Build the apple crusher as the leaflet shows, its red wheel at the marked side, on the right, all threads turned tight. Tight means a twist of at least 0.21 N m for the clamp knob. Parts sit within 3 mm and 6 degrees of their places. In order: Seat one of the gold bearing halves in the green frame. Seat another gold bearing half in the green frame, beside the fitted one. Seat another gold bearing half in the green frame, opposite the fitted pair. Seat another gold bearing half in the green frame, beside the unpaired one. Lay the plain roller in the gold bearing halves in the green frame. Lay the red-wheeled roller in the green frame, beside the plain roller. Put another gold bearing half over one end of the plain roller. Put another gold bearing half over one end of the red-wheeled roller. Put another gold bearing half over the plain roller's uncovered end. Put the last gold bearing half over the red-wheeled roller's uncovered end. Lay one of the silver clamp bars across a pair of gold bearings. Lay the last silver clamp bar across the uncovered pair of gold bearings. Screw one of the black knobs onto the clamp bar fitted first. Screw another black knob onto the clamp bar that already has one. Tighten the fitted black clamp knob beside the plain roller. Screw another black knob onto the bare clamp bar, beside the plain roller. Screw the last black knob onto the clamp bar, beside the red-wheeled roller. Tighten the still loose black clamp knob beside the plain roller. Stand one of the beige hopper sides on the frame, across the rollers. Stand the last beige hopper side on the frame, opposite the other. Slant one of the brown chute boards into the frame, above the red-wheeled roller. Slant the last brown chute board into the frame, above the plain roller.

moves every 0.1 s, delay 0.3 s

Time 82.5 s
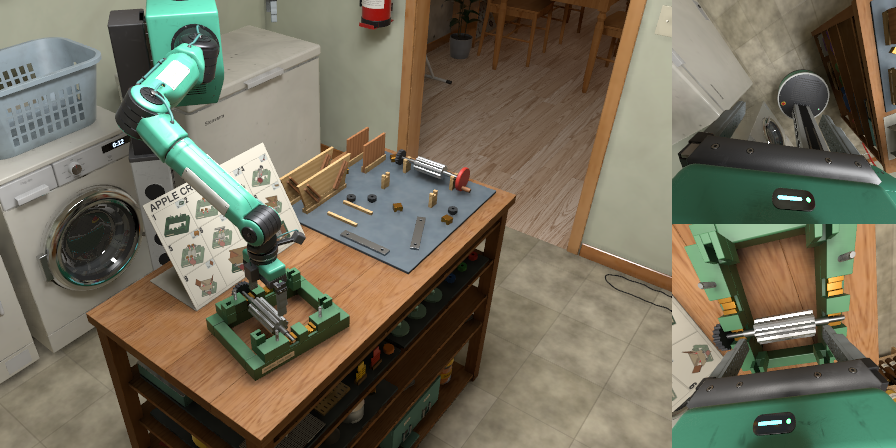C536 R460758535501600500563499422110e390660580 L443683824500600500521500402110e394653899

R533498552
R534498554501498500500
R534498556501498500500
R534498555500498500500
R535498555500498500500
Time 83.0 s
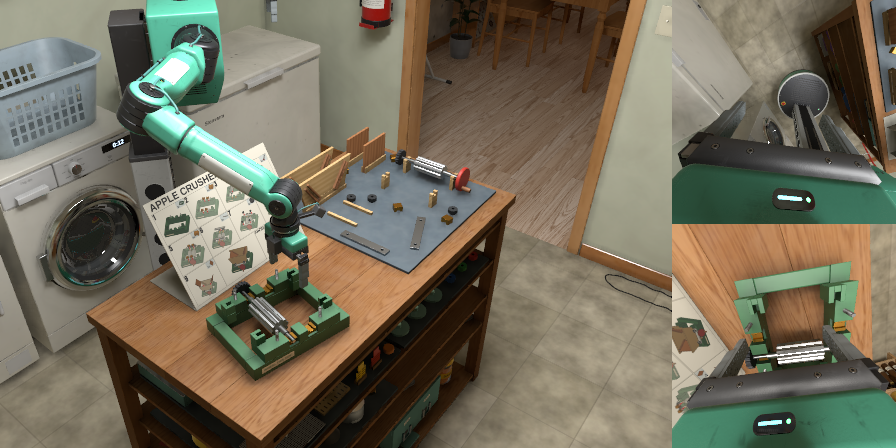C536 R475755557501600500565499424110e395659580 L443683824500600500521500402110e394653899

R535498555501498500500
R534497554501498499500
R534497554500498499500
R534498555500498500500
R535498555500498500500
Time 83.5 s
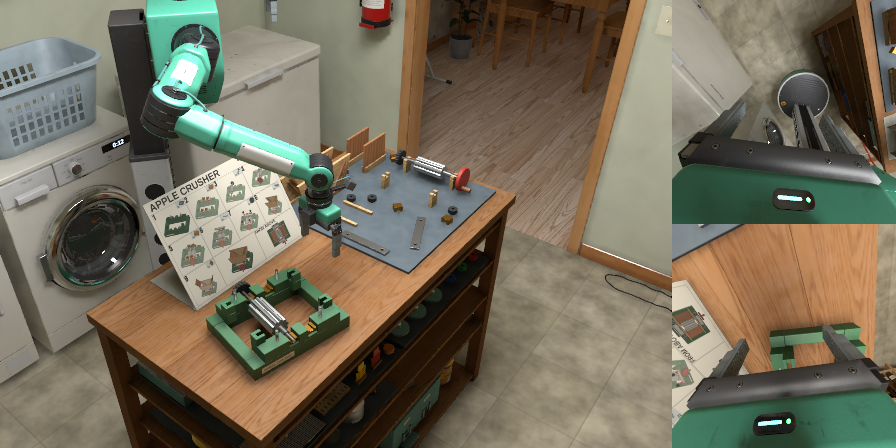C536 R494755585500600501568500427110e410662580 L443683824500600500521500402110e394653899

R535498553500498500500
R534498554500498500500
R534498554500498500500e547513514
R534497554500498499500e547511518
R535496554500498499500e549510522
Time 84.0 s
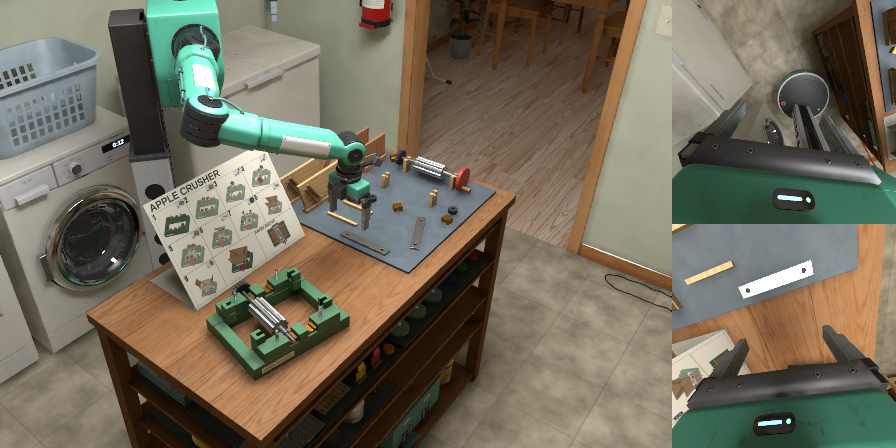C536 R513754613500600500570500429110e432670583 L443683824500600500521500402110e394653899

R534498554500498500500
R535498555500498500500
R535499555500498499500
R535498555500498499500
R534497553500498500500
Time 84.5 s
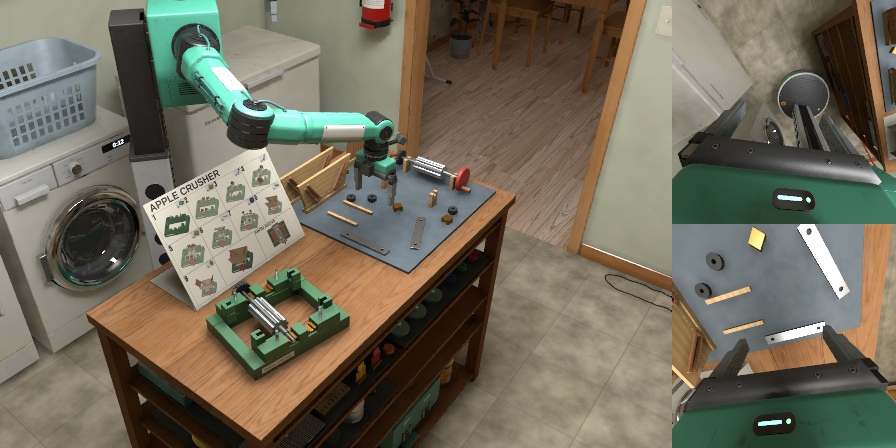C536 R532753641501600500573500431110e457676595 L443683824500600500521500402110e393653899

R534497553500498500500
R535498554500498499500e542504547
R534498554500498499500
R534497553500498499500
R534498553500498499500
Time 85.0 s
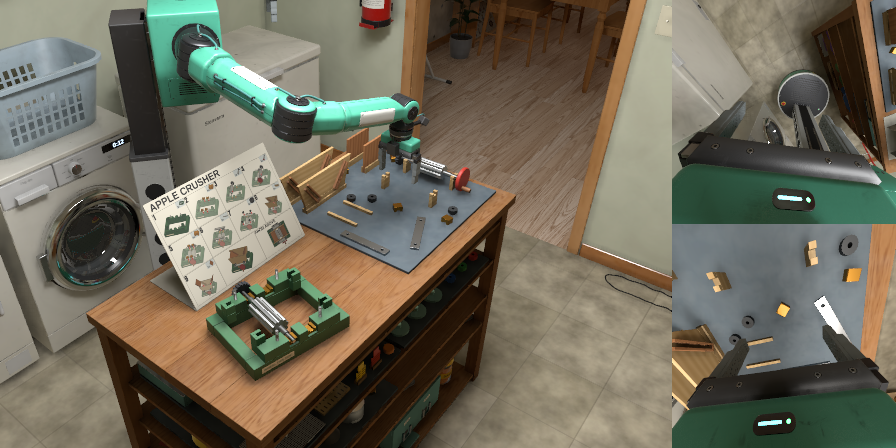C536 R551753669500600500575500434110e480680616 L443683824500600500521500402110e393653899

R535498553500498499500
R533498550500498499500
R529499545500498499500
R522504535
R515510524
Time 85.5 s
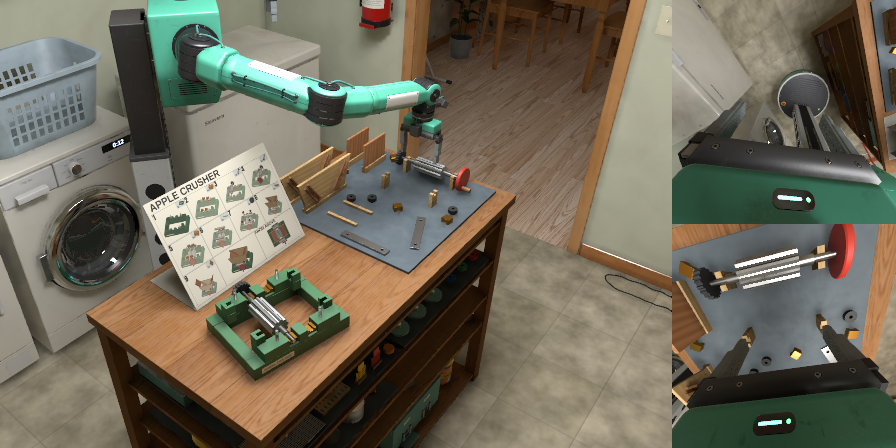C536 R570752697500600500577500437110e496682645 L443683824500600500521500402110e393653899

R508515511
R503516503
R500511499
hold
hold
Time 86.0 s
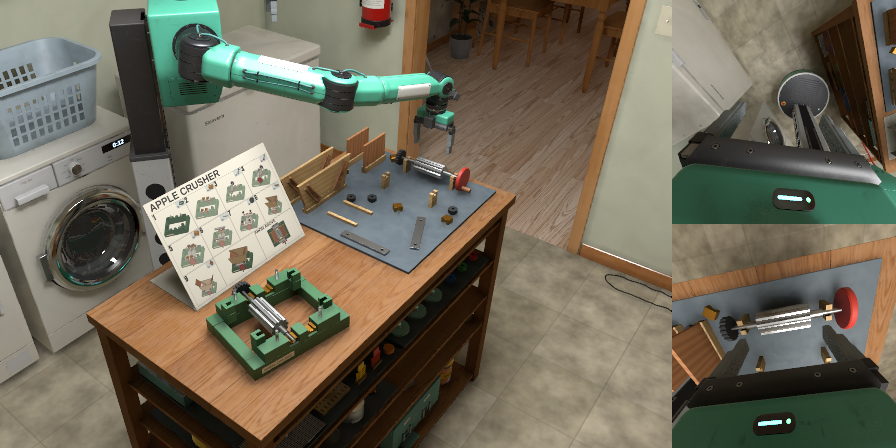C536 R579757712501600500578500438110e500686663 L443684824500600500521500402110e393653899

hold
hold
hold
R499499497
hold
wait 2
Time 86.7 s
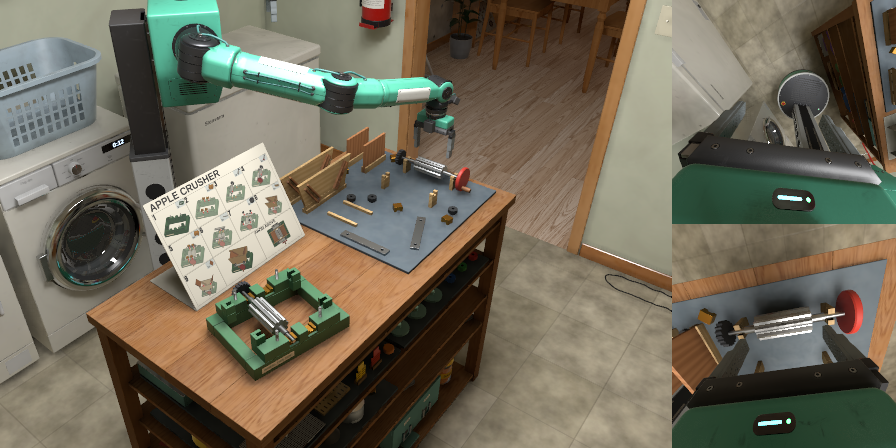C536 R579759712501600500578499438110e500686663 L443684824500600500522500402110e393653899

hold
R499499499
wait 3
R498508500500499501500
R497516501
R498521501
R499519500
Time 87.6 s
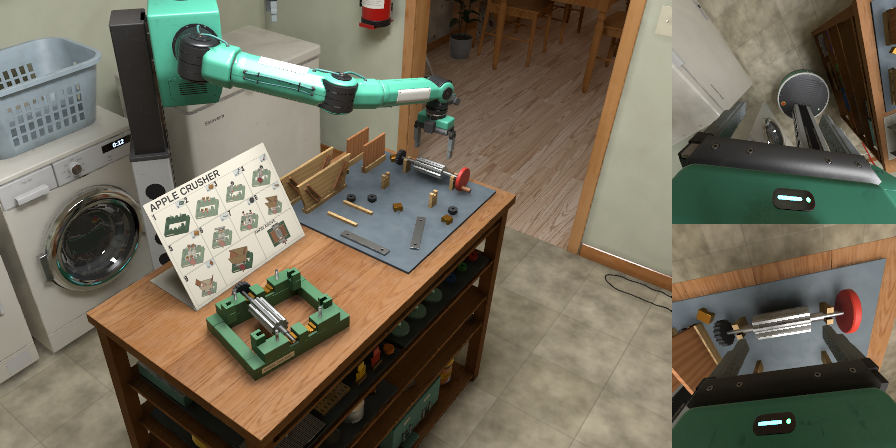C536 R580759711501600500578499438110e500687664 L443683824500600500521500402110e393653899

R498518499
R498515499
R499509499
R499502499
hold
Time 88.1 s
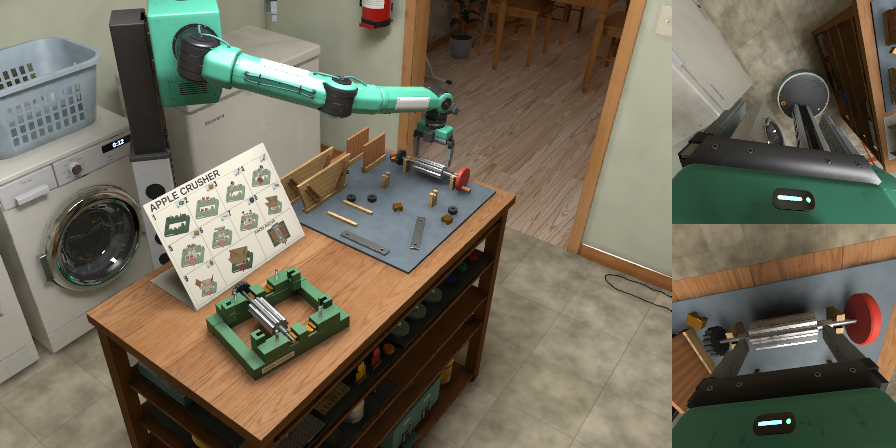C536 R579770712500600500579500438110e500692667 L443684824500600500521500402110e393653899

R498499499499500500481
hold
R499498500500500500500
R499498499
hold
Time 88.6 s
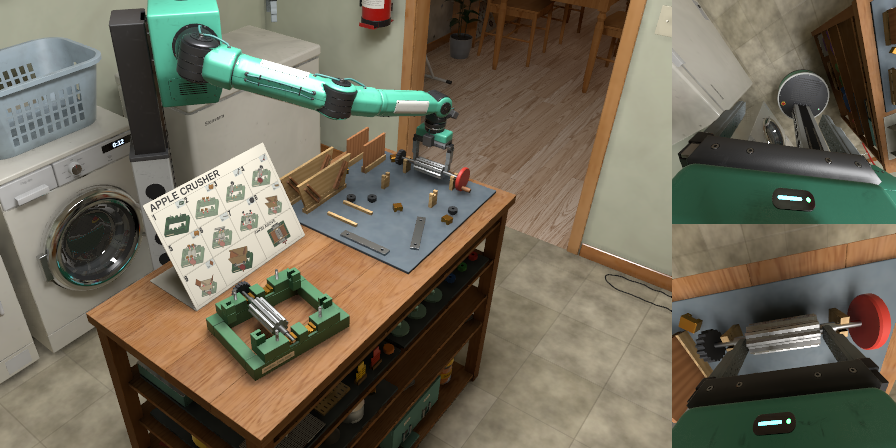C536 R579771712500600499579500439102e500693668 L443683824500600500521500402110e393653899

hold
R499488499
R499476499
R499462498
R496454496
R492457489
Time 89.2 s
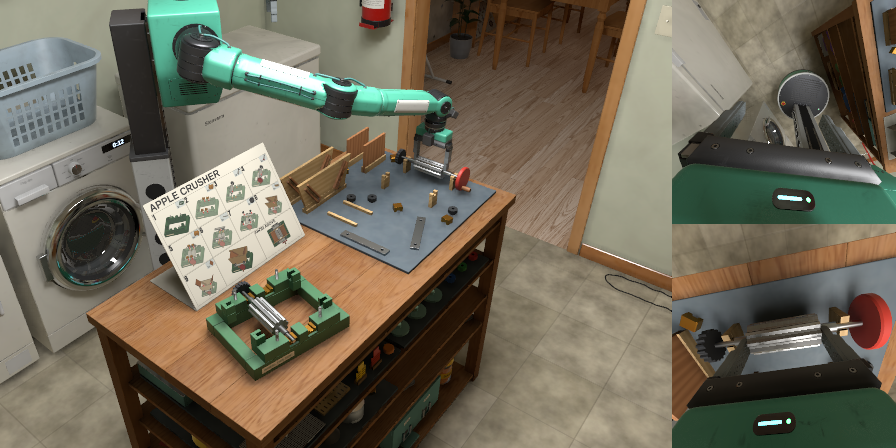C536 R579768711499600500579500438102e500691666 L443684824500600500521500402110e393653899

R486467480
R479481467500501500500
R472490457500502500500
R467494449500502500500
R464495445500502500500
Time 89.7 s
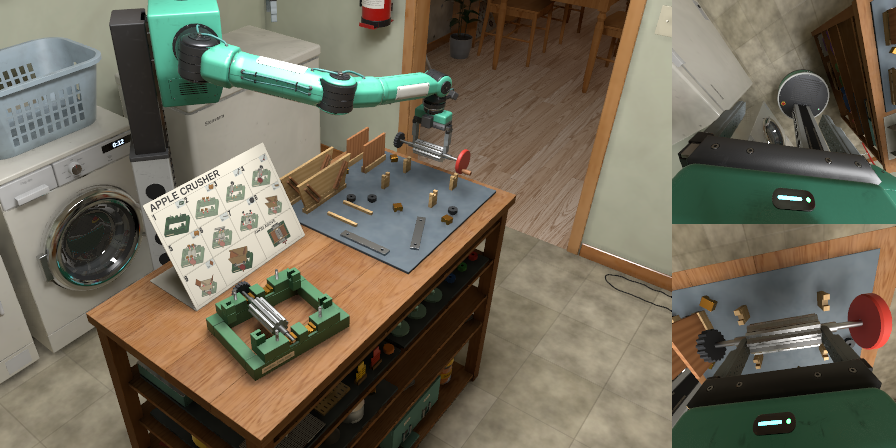C536 R574752704500600500579500438102e498682650 L443684824500600500521500402110e393653899

R464494444500502500500
R463495443500503500500
R463495444
R463496445500502500500e464491456
R464495445500502500500
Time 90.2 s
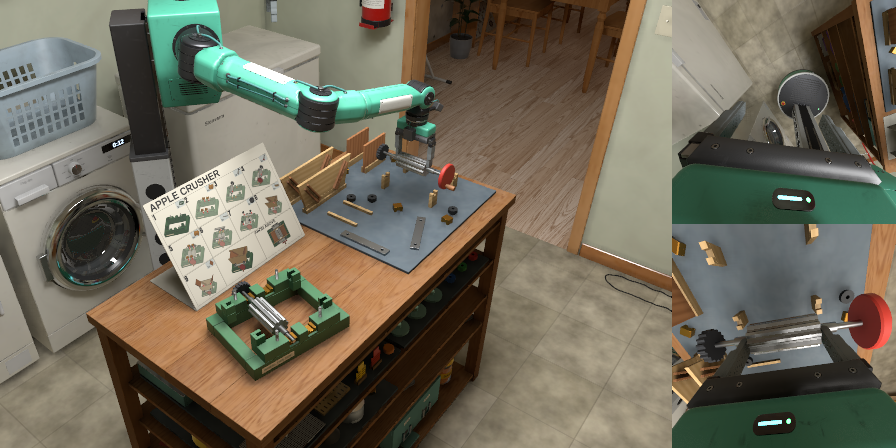C536 R557750676500600500576500435102e483680620 L443683824500600500521500402110e393653899

R464495445500503500500
R463495444
R463495445500502500500
R463495445500502500500
R464495445500503500500
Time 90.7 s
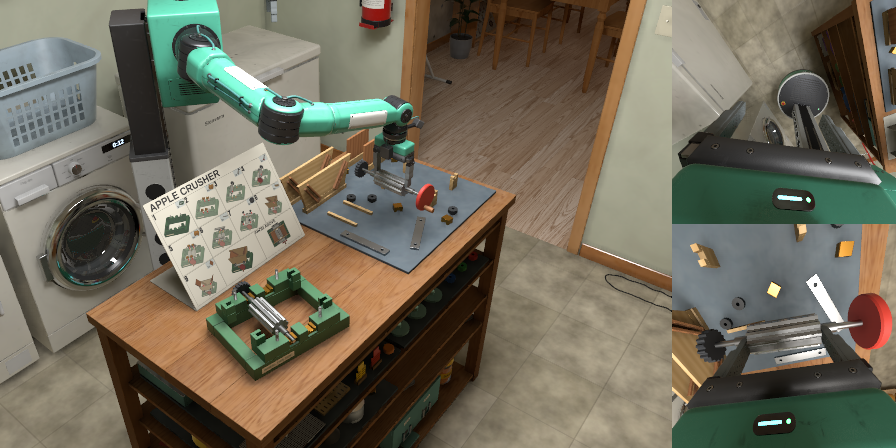C536 R538750647500600500574500432102e461676598 L443683824500600500521500402110e393653899

R464494445499503500500
R464494446
R464495446499502500500
R464495447500503500500
R464494445
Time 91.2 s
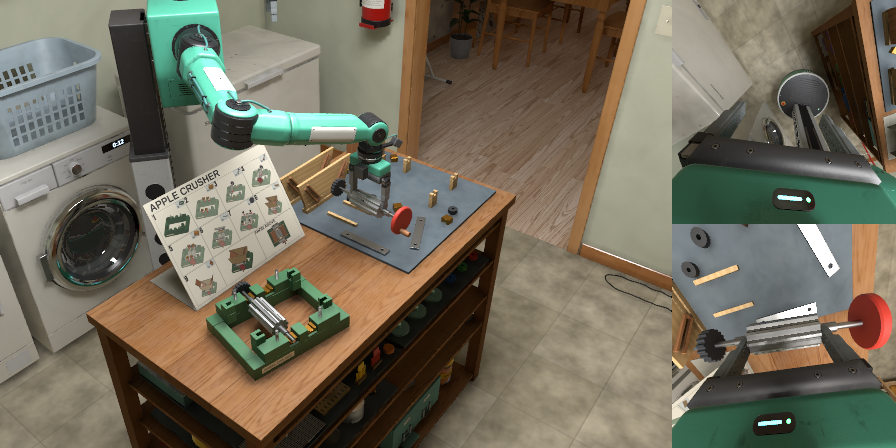C536 R519749618500600500571500430102e435670584 L443683824500600500521500402110e393653899

R464494446499502499500
R464494446499503499500e461492494
R464495447499503500500
R465495446499503500500
R464495446499502500500
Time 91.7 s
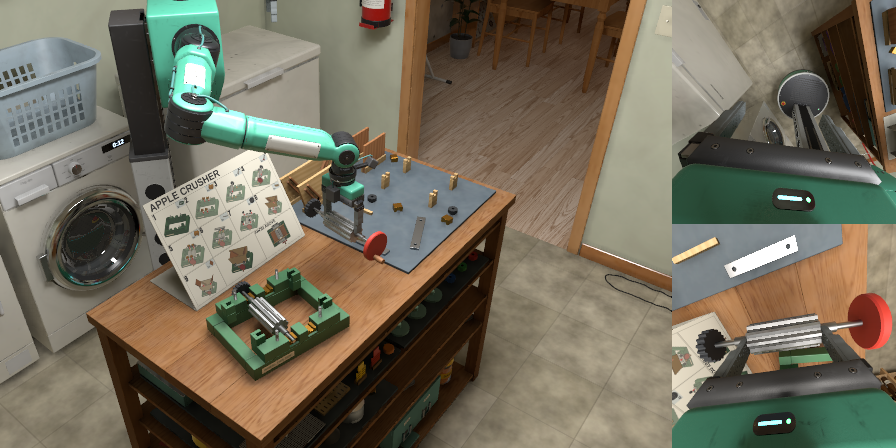C536 R501748589500600500568500427102e412664580 L443683824500600500521500402110e393653899

R464494446499502499500
R464494446499502500500
R465494448499503500500e482498501
R469496452e486500501
R474502461499502499500e492502500
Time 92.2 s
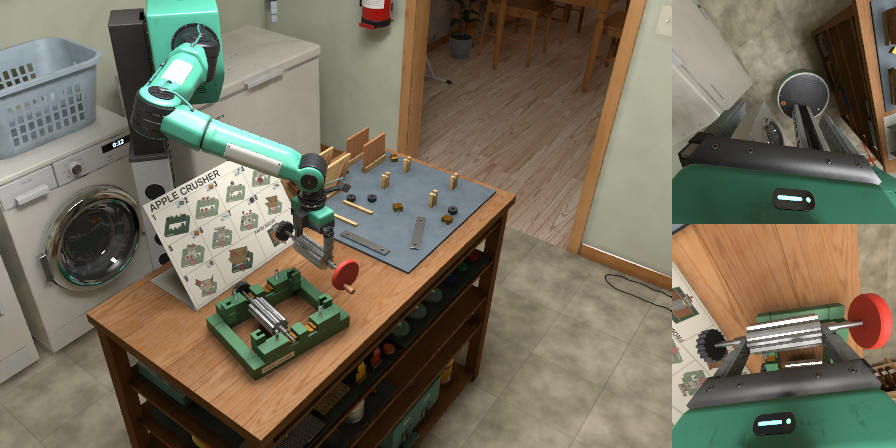C536 R482748561500600500565500424102e397660580 L443683824500600500521500402110e393653899

R480509471
R488517484
R493521493
R497521499
R498519500
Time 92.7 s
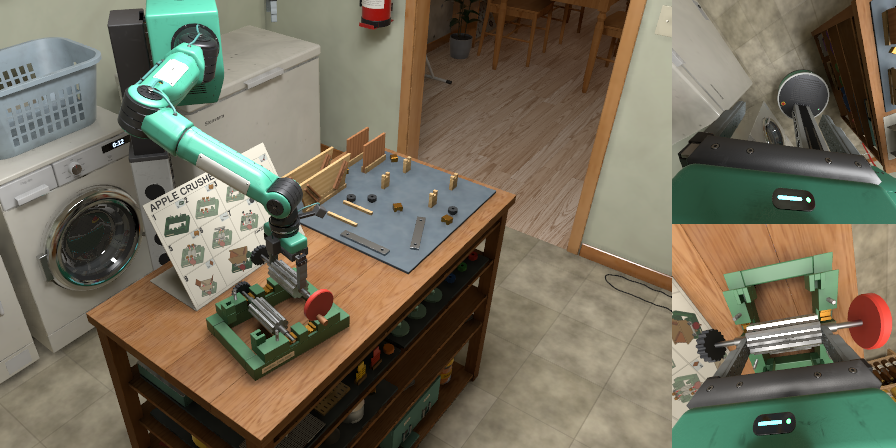C536 R470753542500600500563500422102e393661580 L443683823500600500521500402110e393653899

R499517501
R499513502500501500500
R499506501e503505500
hold
hold
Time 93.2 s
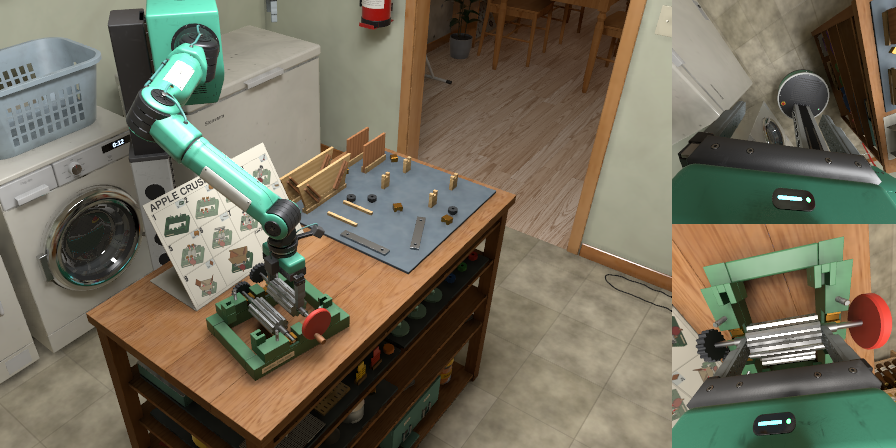C536 R470764541500600500563500422102e398662579 L443683824500600500521500402110e393653899

hold
hold
hold
R499496502
R499496503
hold
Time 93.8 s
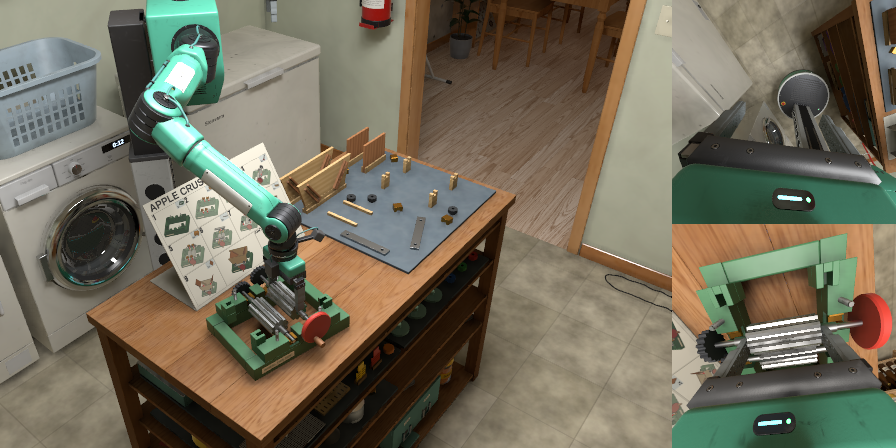C536 R470765541500600500563500422102e398663579 L443683824500600500521500402110e393654899

hold
hold
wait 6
R498496501500499499500
hold
R498497501499500499500
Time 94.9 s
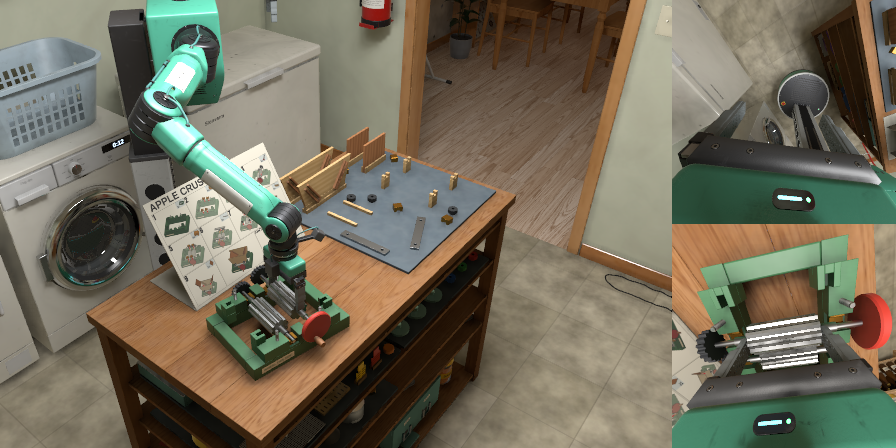C536 R470765542500600500563500422102e398663579 L443683824500600500521500402110e393654899

R499499502
R499501501
R499501501
R498501501
R498501501
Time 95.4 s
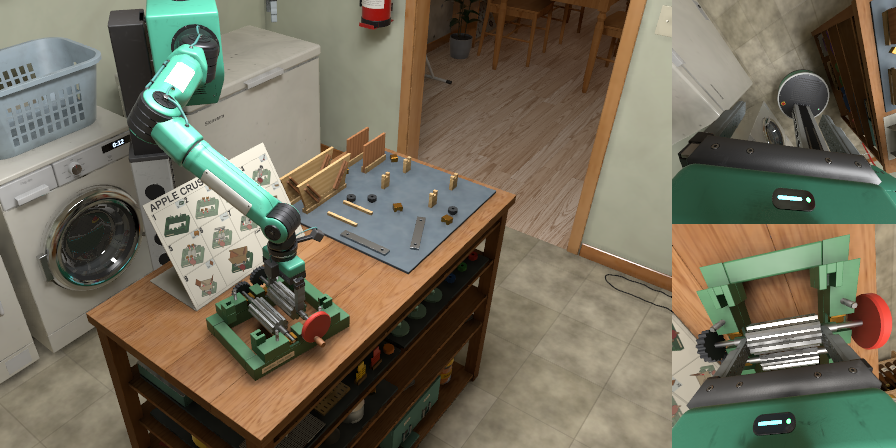C536 R470766542501600500563500422102e398663579 L443683824500600500521500402110e393654899

R499501501
R500500501
R499500502
R498501501
R498501501
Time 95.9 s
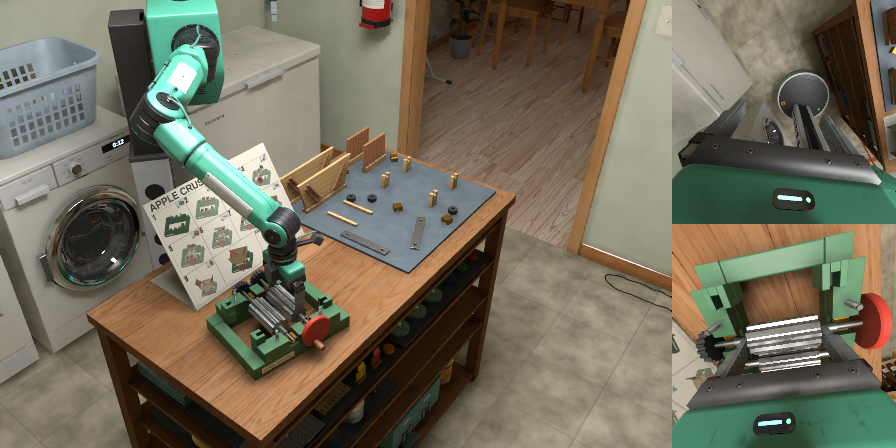C536 R470769542501600500563500422102e400664579 L443683824500600500521500402110e393654899

R499500501
R499498501
R499497501
hold
hold
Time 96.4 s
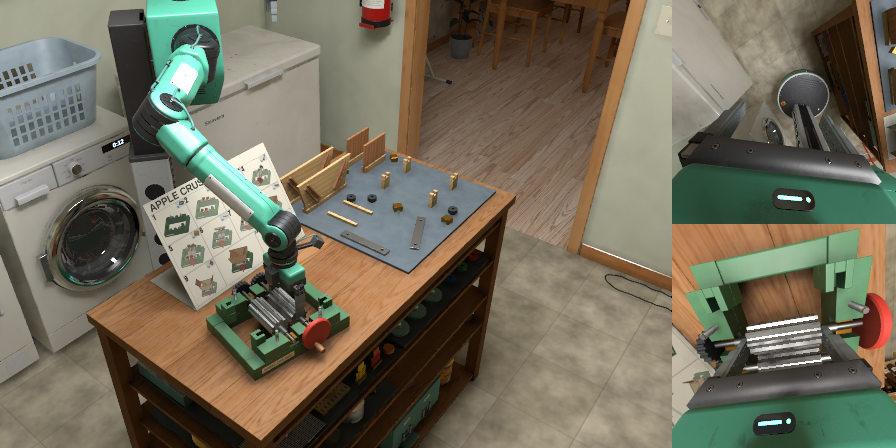C536 R470771542500600500563500422102e401664579 L443683824500600500521500402110e393654899

R499499501500500500510
hold
hold
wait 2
R499499500
hold
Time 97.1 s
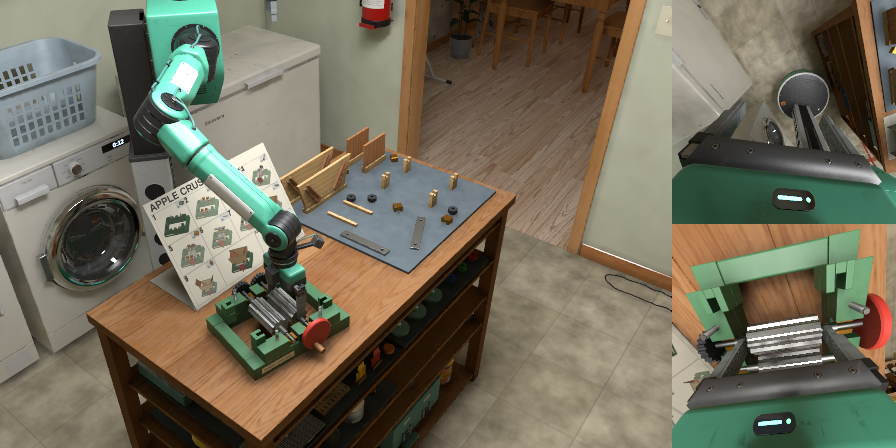C536 R470771542500600500563500422110e401664579 L443683824500600500521500402110e394653899

hold
R499488501
R499477501
R499468503
R502467507
R508474515500502500500e491496501
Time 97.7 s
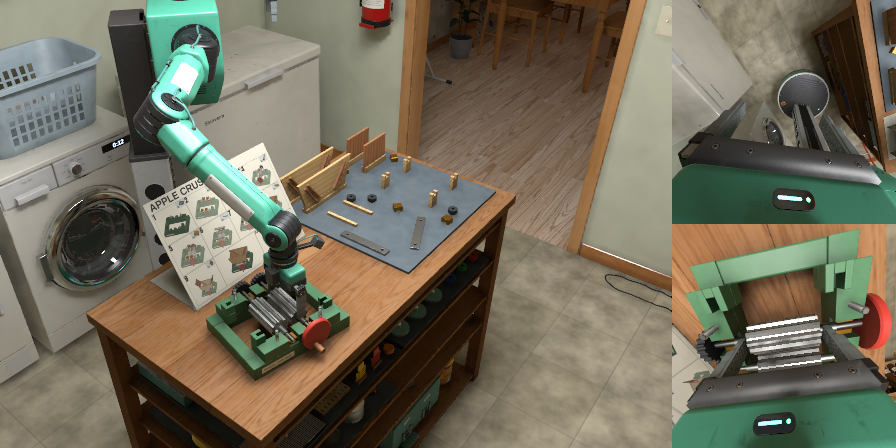C536 R470768542500600500563500422110e399663579 L443683824500600500521500402110e394653899

R515485525500503500500e499500500
R522495537500504500500e508502499
R527501546500505500500e515502499
R531503553500506500500e520504499
R532504555500507500460
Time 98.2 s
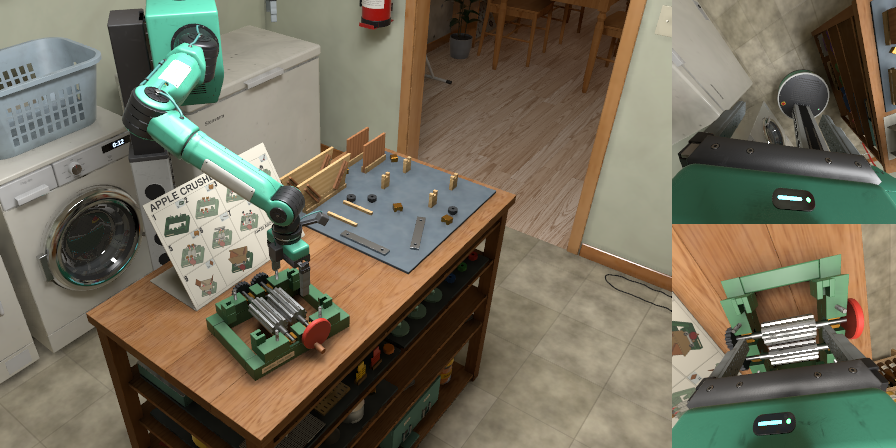C536 R474757550500600500561500421110e396661580 L443683824500600500522500402110e394653899

R533503556500507500460
R532504555501506500460
R532504555501506500460
R533504555500507500470
R533504555500507500500
